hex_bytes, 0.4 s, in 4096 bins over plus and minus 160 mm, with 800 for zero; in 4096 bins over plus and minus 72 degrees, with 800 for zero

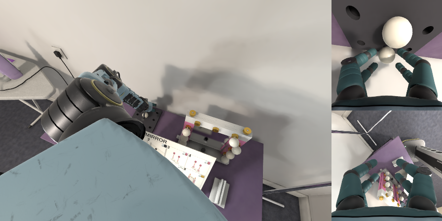R 484 421 -25, 0 100 -1, -84 0 -54, 39, tips 18 -27 131, 19 28 131, -19 27 131, -19 -27 131. L -119 809 570, 8 85 52, -99 0 15, 42, tips 19 29 131, 19 -29 131, -19 -29 131, -19 29 131. Base. Head 52 56. Camera 1604, 0 83 56, 100 0 0

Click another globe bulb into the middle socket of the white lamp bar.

800800800800800800A758008008008008008008008008008008008008237FE835800800800A5C8007D98008008248008008218008007DF800800800800800800
